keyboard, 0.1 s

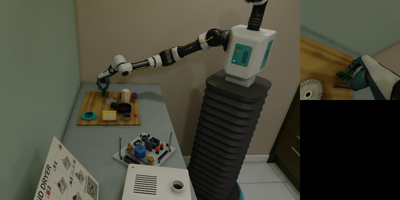R -257 699 1392, 0 100 0, -98 0 20, 17, tips 15 31 125, 23 63 125, 6 63 125, -10 40 66, -21 39 59. Base. Camera 761, 4 48 88, 100 -8 0

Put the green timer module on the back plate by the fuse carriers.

> x2 thumb 0 2 1 index 0 -2 0 middle 0 -2 0
